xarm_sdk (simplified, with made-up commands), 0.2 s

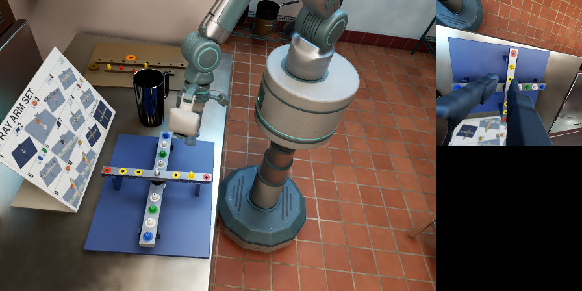R 363 442 1103, 2 25 -97, 5 97 25, 22. Base. Camera 266 1017 1777, 2 -65 -76, -98 -15 10
arm.set_servo_cartesian([363.1, 442.2, 1102.7, 165.3, 0.2, 177.0])
arm.set_gripper_position(210)
base.move(0.0, 0.0, 0.0)

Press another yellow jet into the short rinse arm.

arm.set_servo_cartesian([378.7, 393.5, 1121.4, 166.0, 0.1, 171.5])
